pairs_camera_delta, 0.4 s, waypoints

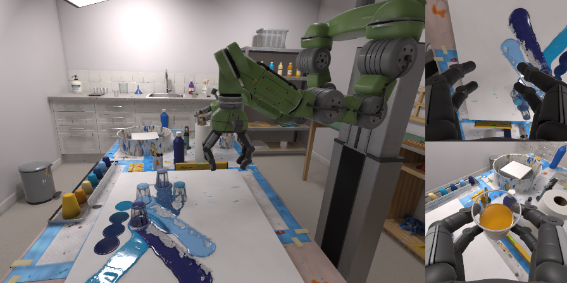R -53 -120 1135, -76 33 56, 50 -27 83, 46, tips 18 -30 146, 18 32 146, -18 30 146, -18 -28 146. L 38 57 618, -3 95 31, -99 2 -16, 63, tips 19 39 146, 18 -39 146, -18 -39 146, -18 39 146. Base. Camera 559, 3 -95 -31

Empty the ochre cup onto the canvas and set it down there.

R: position x=+38 y=+83 z=-51 rotation rx=+0.5 ry=-3.3 rz=-4.5 grip=-15 thumb thumb_x=+0 thumb_y=+8 thumb_z=-2 index index_x=+0 index_y=-14 index_z=-3 middle middle_x=+0 middle_y=-13 middle_z=-3 ring ring_x=+0 ring_y=+12 ring_z=-3 | L: position x=+1 y=+0 z=+0 rotation rx=+0.0 ry=+0.0 rz=+0.1 grip=+1 thumb thumb_x=+0 thumb_y=+0 thumb_z=+0 index index_x=+0 index_y=+0 index_z=+0 middle middle_x=+0 middle_y=+0 middle_z=+0 ring ring_x=+0 ring_y=+0 ring_z=+0 | base forward=+0 left=+0 turn_left=+0.0
